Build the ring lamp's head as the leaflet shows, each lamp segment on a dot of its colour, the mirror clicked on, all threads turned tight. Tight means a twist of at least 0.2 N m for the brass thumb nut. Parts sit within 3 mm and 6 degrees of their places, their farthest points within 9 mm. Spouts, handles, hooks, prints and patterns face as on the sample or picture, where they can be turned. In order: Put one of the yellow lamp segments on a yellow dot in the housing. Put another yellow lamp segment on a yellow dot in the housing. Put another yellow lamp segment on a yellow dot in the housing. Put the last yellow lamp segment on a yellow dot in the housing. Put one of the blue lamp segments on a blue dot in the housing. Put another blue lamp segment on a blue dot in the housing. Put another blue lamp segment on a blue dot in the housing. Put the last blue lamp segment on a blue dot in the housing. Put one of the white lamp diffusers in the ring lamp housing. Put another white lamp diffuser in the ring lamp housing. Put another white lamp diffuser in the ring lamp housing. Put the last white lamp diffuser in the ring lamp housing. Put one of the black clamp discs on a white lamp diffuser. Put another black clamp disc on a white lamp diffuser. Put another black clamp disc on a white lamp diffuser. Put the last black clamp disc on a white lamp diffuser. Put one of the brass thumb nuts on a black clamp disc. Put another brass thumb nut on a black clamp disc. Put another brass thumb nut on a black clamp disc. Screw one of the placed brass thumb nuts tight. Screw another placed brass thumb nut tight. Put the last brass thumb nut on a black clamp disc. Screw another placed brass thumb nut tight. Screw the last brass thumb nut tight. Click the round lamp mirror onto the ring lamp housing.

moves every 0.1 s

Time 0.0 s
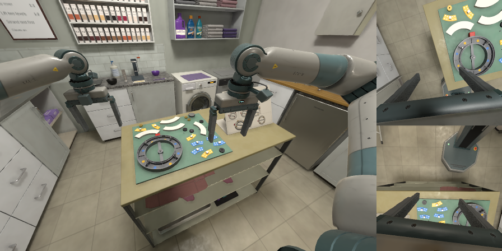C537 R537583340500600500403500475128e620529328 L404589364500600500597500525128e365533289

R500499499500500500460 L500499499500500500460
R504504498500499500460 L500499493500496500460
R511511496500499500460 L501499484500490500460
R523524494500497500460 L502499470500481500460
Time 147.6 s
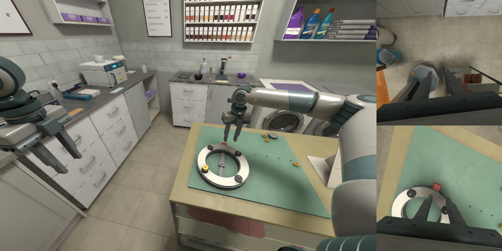C537 R560623381499600499600501506044e626550328 L407585311500600500509500600044e344528255

R552500553501490500500e500500500
R552499553501490500500
R552499553501490499500
R549499550501490499500
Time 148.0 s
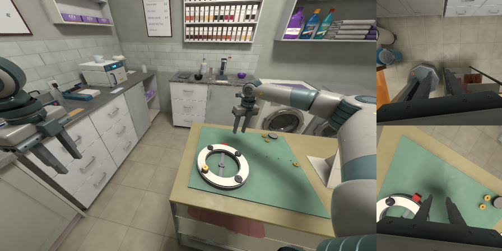C537 R578624399499600499598501517044e626550328 L407586311500600500509500600044e344528255

R544499546501491499500
R535499537501492499500
R526499527
R514499516502497499500
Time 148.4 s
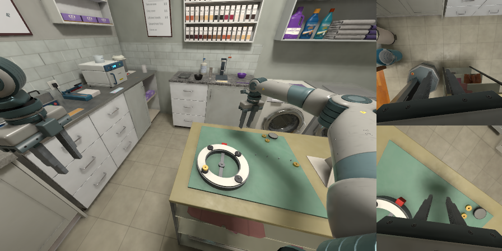C537 R590624411499600499597501526044e621551332 L407586311500600500509500600044e344528254

hold
R501498502
hold
hold
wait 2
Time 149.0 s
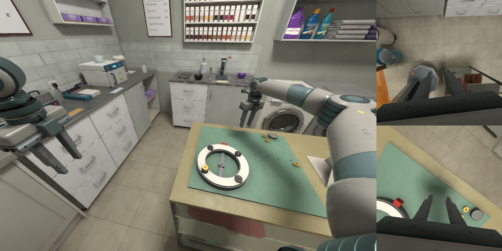C537 R591624413500600500596500526044e620552332 L407586311500600500509500600044e344528254

hold
hold
R499498499
hold
hold
R499499499
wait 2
B499499497
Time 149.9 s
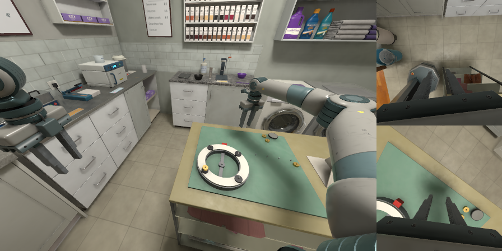C537 R591624413500600500597500526044e620552332 L407586311500600500509500600044e344528254

B497494484
B495487467
B493483456
B492484457
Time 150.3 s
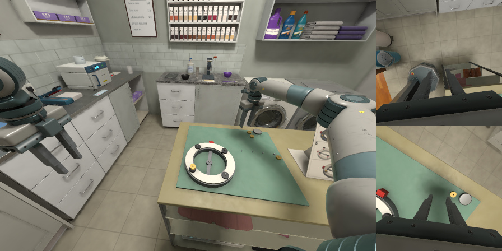C537 R591624413500600500597500526044e617551334 L407586311500600500509500600044e343528252

B494488469
hold
hold
hold
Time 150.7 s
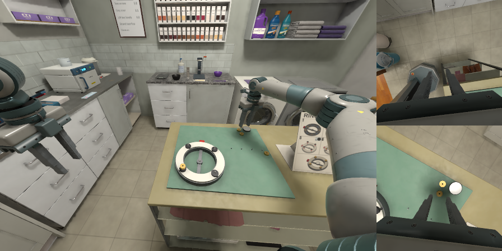C537 R590623413500600500596500526044e620552333 L406586311500600500509500600044e344529254

hold
hold
hold
hold
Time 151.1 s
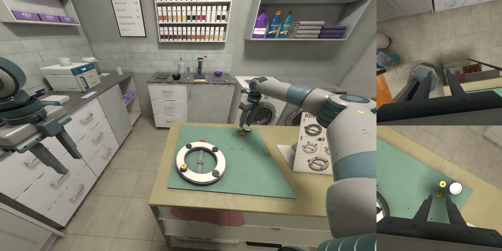C537 R591624413500600500597500526044e620552332 L407586311500600500509500600044e344528254

hold
hold
hold
hold
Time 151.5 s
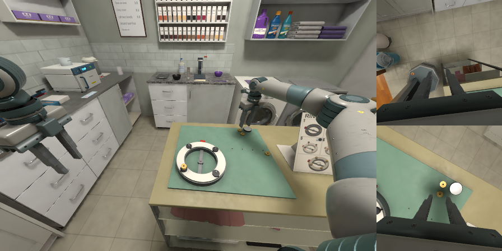C537 R591624413500600500597500526044e620552332 L407586311500600500509500600044e344528254

hold
R500506499
R500514499
R500525499
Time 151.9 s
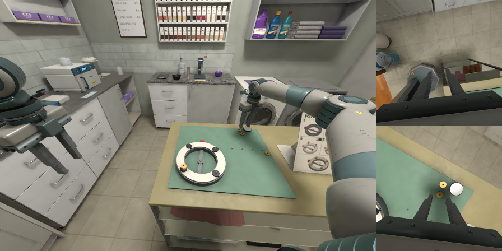C537 R591627413500600500597500526044e620552333 L407586311500600500509500600044e344528255

R500531499
R500529499500499500500
R500523498
R500512499
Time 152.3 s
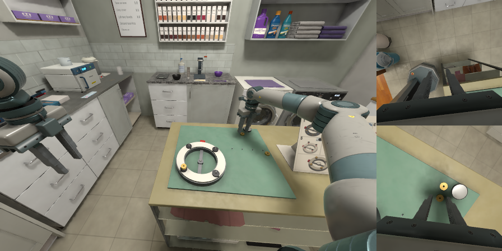C537 R591636413500600500596500527044e620557333 L407586311500600500509500600044e344528254

R500505498
hold
hold
hold
R501504499
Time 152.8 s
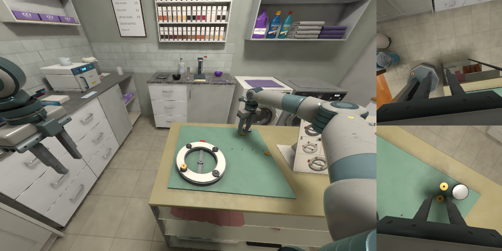C537 R591637413500600500596500527044e620558333 L407586311500600500509500600044e344528254

R503510498
R503513498
R502512498
hold
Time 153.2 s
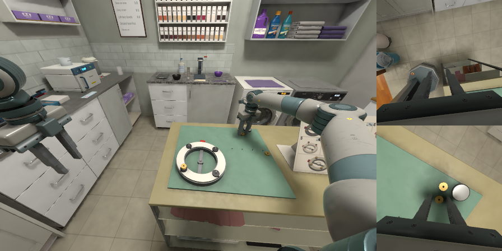C537 R592641413500600500596500527044e620559333 L407586311500600500509500600044e344528254

R499502499500500500460
R499499499500500500460
R499499499500500500468
hold
R500497499
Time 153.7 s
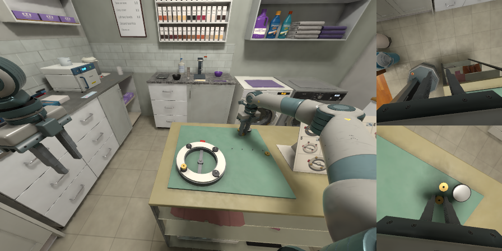C537 R592642413500600500596500527026e620560333 L407586311500600500509500600044e344528254

R500489499
R500479499
R499465498
R495456496
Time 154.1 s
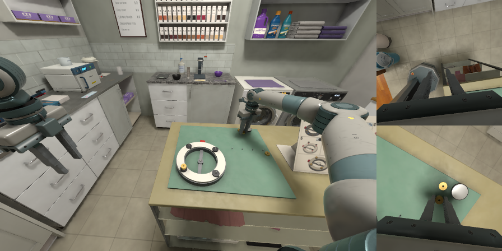C537 R592637413500600500596500527026e620558332 L407586311500600500509500600044e344528254

R481455492500498500500
R465462486500495500500
R449476480500493500500e493487504
R439489476500492500500e489491507
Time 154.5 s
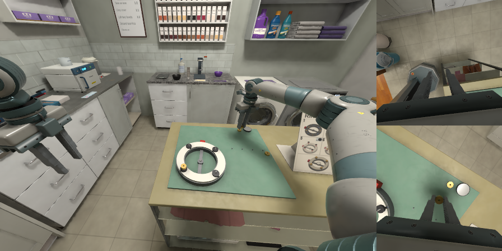C537 R582624409500600501595500531026e620552332 L407586311500600500509500600044e344528255

R434497473499491500500e484495511
R433500473499491500500e480499514
R433500473499491500500e477498515
R432501473500491501500e475499516
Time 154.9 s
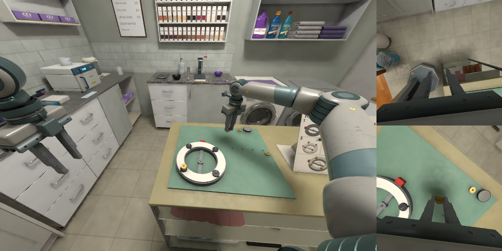C537 R559624401501600500591499541026e615550336 L407586311500600500509500600044e344528254

R432501473500491501500e470498518
R432501473500491501500
R433501473499491500500
R433500473499490500500
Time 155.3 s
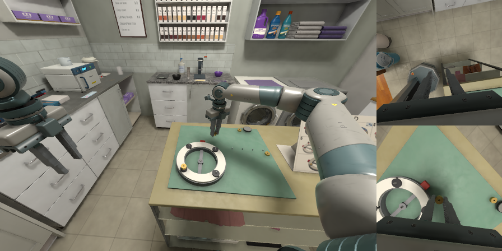C537 R536624392500600500586499551026e605549342 L407586311500600500509500600044e344528255

R433502473500490500500
R434504474500491501500
R438505476500492501500
R444506478500493501500e456501514
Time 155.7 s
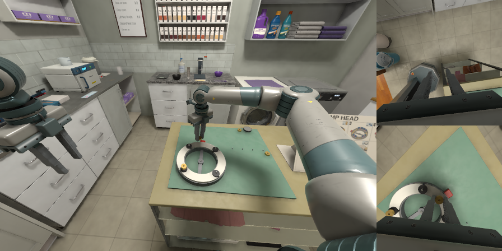C537 R513626383501600500580500560026e590550348 L407586311500600500509500600044e344528254

R457505482500494501500
R470503487500495501500
R484501492
hold
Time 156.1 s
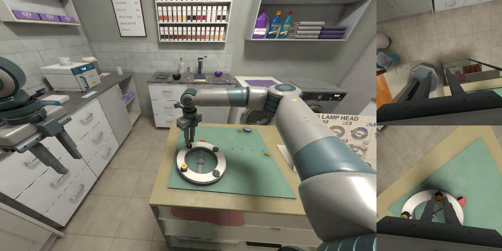C537 R501627378500600500576500565026e581550351 L407586311500600500509500600044e345528254

R499500498500500500500
hold
hold
hold
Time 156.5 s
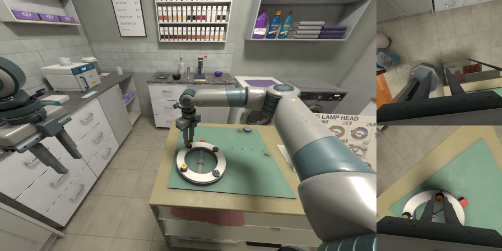C537 R500627378500600500576500565026e580550351 L407586311500600500509500600044e345528254

hold
hold
R502499500
R503499500
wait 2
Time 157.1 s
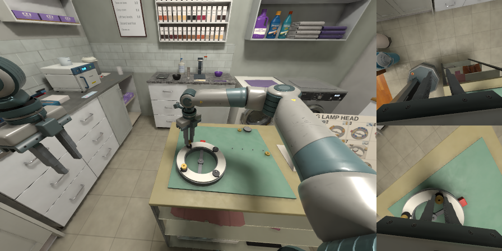C537 R501627378500600500576500565026e581550351 L407586311500600500509500600044e344528254

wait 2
R501501498
R501502497
R501503498
R501503498
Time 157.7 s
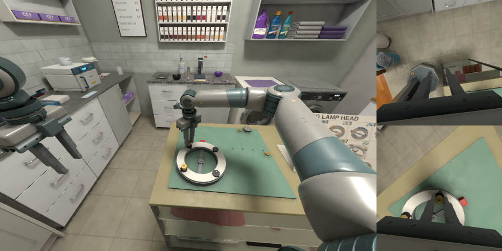C537 R501628378500600500576500565026e581550351 L407586311500600500509500600044e344528254

R501503499
R501503499
hold
hold
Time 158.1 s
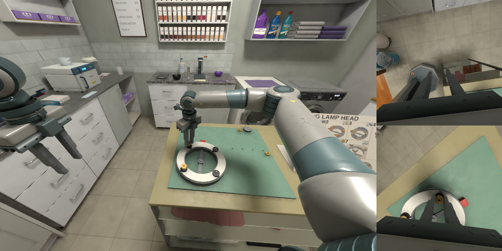C537 R501629378500600500576500565026e581551351 L407586311500600500509500600044e344528254

hold
hold
R501501499
R501503499
R501504499
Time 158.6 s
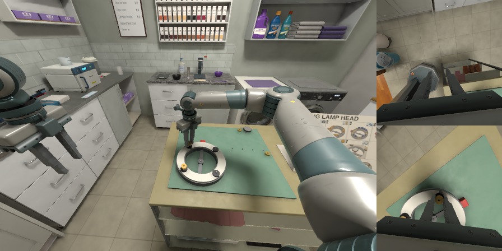C537 R501630378500600500576500565026e581552351 L407586311500600500509500600044e344528254

R500504499500504500500
R501502499500523500500
R500501499500545500500 L502499499500499500500
R500500499500561500500 L508502502500493500500
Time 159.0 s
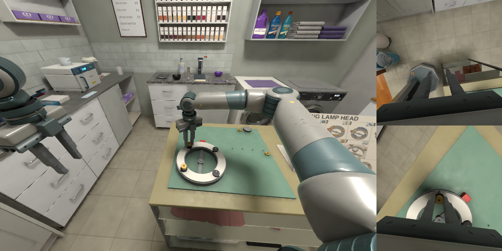C537 R501631378500600500593500537025e581552351 L407586311500600500508500600044e344528255

R500499499500566500500 L516506505500485500500
R501499499500550500500e499497500 L529512509500471500500
R501499499500528500513 L542517513500459500500e522488537
L551520515500449500500e530480543
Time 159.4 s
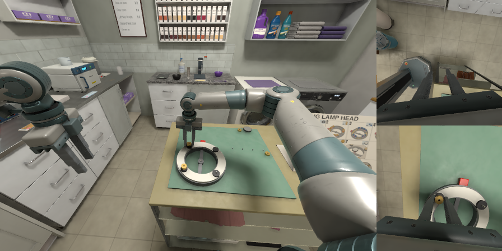C537 R501631378500600500599500485039e581551351 L417590315500600500472500596044e349526262

R501498499500503500500 L555522517500444500500e536479547
R502490500 L557522518501442500500e539482548
R503481500500499500500 L558523518501441500500e541487549
R513478506500490500500 L558524518501441499500e546490549
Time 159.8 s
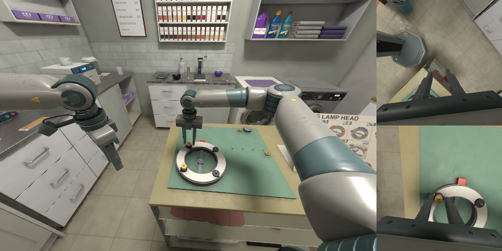C537 R501627378500600500599500484038e581550351 L437599321499600500418500557044e362519278

R530481514500478500500 L559524518501440499500e549490547
R547489522500468500500 L560524519501439499500
R556495527500463500506 L561524519501438500500
R559499528500461500500 L561525519501438500500
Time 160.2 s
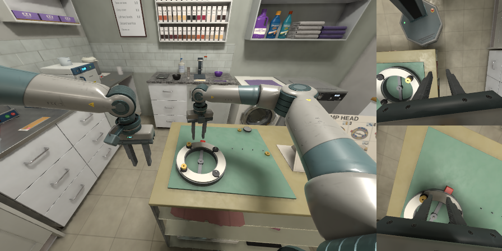C537 R516624386500600500598500521044e590549348 L457607328499600500401499487044e380516294

R559501529500460500500 L560525519501438500500
R558501528501459500500 L559525519501438499500e563500534
R557501528501459500500 L558524519501438499500e564500530
R557500528501459500500 L556523518501441499500e563502526
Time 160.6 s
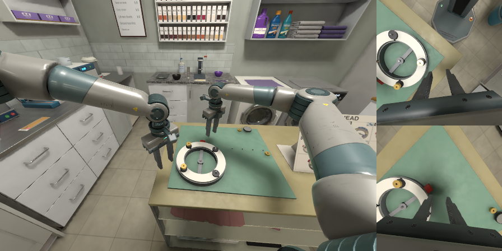C537 R536625396500600500577500564044e602551343 L478616335499600500435499424044e402515307

R558500528500459500500 L553522517501444499500
R558500528500459500500 L544519514501454500500
R557501528500459499500 L532513510501465500500
R557500528501459499500 L520507506501478499500
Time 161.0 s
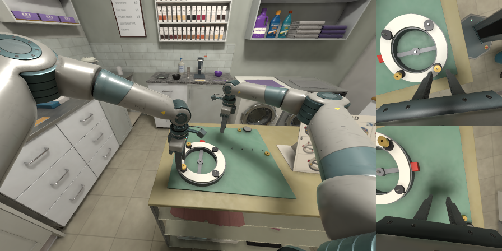C537 R556626406499600499538501593044e609552339 L492623340499600500482500402044e420516313

R556500528501459499500 L509503502501489499500
R557502528501460500500
R557507528501461500500e499506501
R554515526501465500500e494509505
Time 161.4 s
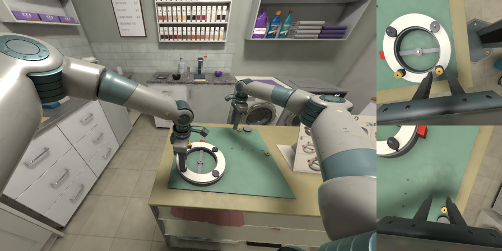C537 R576628416499600499491500600044e611555338 L494624340500600500488500401044e423516314

R548524523501471499500
R538526518501479499500
R527524513501485499500
R516515508501491499500
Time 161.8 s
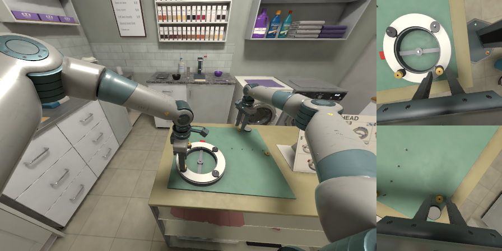C537 R589636423499600499467500594044e609559339 L493623340500600500488500401044e422516313

hold
R502501500
hold
hold
hold
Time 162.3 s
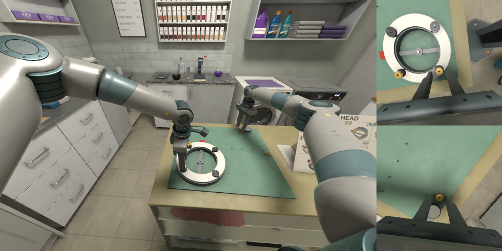C537 R591638423500600500465500594044e608560340 L493623340500600500488500401044e423516313

hold
hold
R498498498
R497497498
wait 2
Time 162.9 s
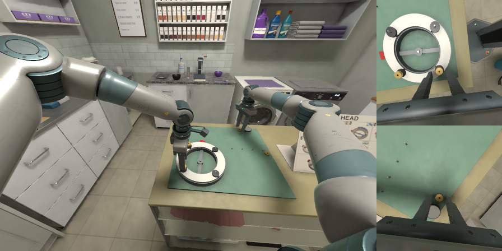C537 R590637423500600500465500594044e608560340 L493623340500600500488500401044e423516313

hold
R499504498 L499504499500497500500
R499510498 L499509499500495500500
R499513498 L500514499500493500500
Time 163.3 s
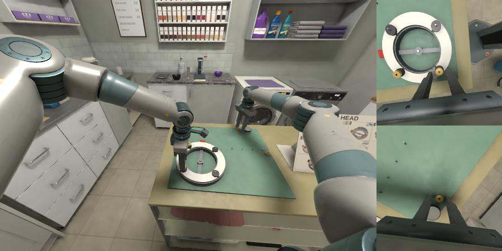C537 R590639423500600500465500594044e608560340 L493625340500600500492500400044e423517314

R499512499 L500516499500492500500
R499507499 L500516499500493500500
R500502498500500500460 L500513498500494500500
R500499498500500500460 L499508498500496500500
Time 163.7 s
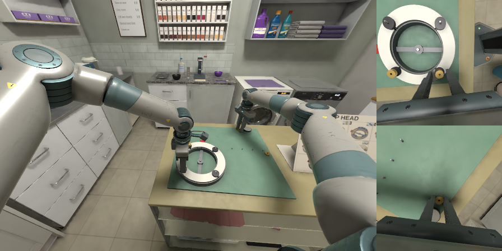C537 R590642423500600500465500594026e607562340 L494631340500600500500500400044e425519315

R500498498500500500473
L499500499
R499497499 L500499499500504500460
R499488499 L500499499500525500460
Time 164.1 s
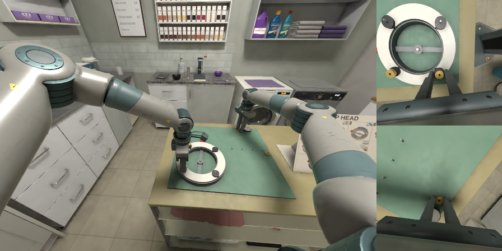C537 R590642423500600500465500594025e607562340 L494631340500600500498500400024e425520315

R499478498 L500499499500548500465
R498464497500499500500 L499499499500565499500
R497455495500497500500 L499499499500571499500
R489456489500488500500 L499499499500572499500
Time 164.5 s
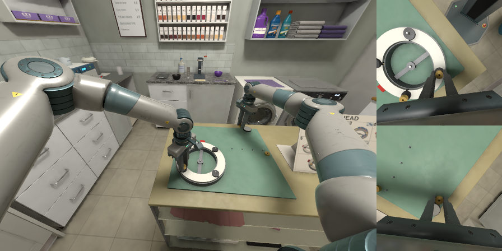C537 R589631423500600500463500593025e609558339 L494631340500600500431500428024e421525317

R481463480500479500500 L500499499500571500500e493518504
R474477473500470500500 L500499499500571500500
R471488470500466500500 L500499499500571500500
R470497469499464500500 L500499499500572500500
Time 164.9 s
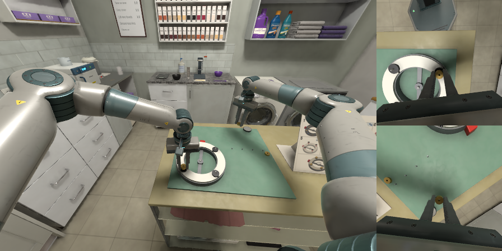C537 R581623414500600501433500574025e615553336 L494631340500600500400500504024e418531318

R469500468499463500500 L500499499500572500500e495513502
R469500468499463500500e507498494 L500499499500572500500
R469500468499464500500 L500499499500571500500
R469500468499464501500 L500499499500571500500
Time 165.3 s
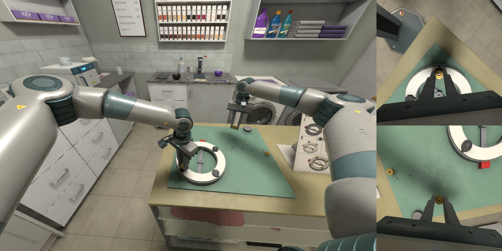C537 R570623404501600501408500539025e618552333 L493631340500600500437500578024e416534318

R469500468499464501500 L500499499500572500500e498514503
R469500468500463501500 L500499499500572500500
R469500468500463500500 L500499499500572500500
R469501468500463500500 L500499499500571500500e500511502
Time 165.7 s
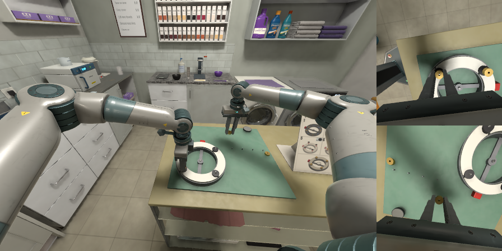C537 R560624393500600501400500495025e620552332 L493631340500600500518500598024e415539319

R469501469499464500500 L500499499500571500500
R469501469499464500500 L500499499500572500500
R468502469499464500500 L500499499500572500500
R468503468500464500500 L500499499500572500500e500507501
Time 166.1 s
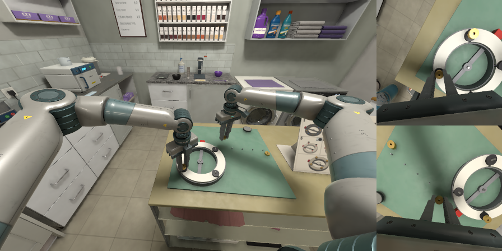C537 R549625383500600500412500453025e619553333 L494631340500600500586500551024e414542319

R469503468500464500500 L500499498500572500500
R470504469500464500500 L500499498500572500500
R474504474499469500500 L500499498500571500500
R479503479499476500500 L500499498500571500500
